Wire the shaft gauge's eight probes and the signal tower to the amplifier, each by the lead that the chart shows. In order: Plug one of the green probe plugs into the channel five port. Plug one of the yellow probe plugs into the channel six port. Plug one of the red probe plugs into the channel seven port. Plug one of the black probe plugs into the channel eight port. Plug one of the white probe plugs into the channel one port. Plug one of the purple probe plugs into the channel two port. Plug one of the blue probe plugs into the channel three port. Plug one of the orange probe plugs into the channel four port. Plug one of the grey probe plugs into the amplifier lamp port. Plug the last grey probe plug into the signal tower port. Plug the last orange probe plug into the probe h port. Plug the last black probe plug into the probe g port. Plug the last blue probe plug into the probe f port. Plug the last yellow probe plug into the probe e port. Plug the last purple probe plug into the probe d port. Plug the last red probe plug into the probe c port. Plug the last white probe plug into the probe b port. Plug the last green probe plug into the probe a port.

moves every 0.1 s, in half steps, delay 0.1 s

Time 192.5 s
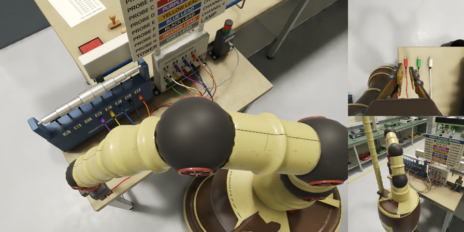C566 R443730273495600495438501578019e515581275

R502510498
R502522498502502500500
R502532498
R502536498
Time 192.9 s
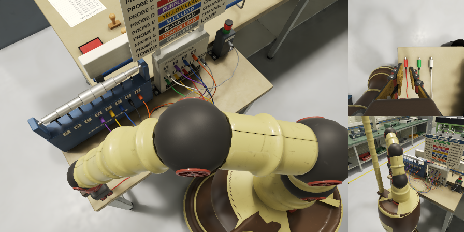C566 R443733273495600496438500579019e514582275

R502532498
R502522498
R504512500
R504506500
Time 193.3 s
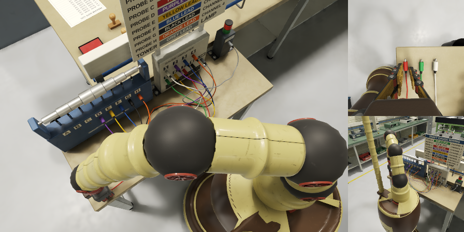C566 R443740272495600496439500579019e510587275

R502502500
hold
hold
R500498500500500500481
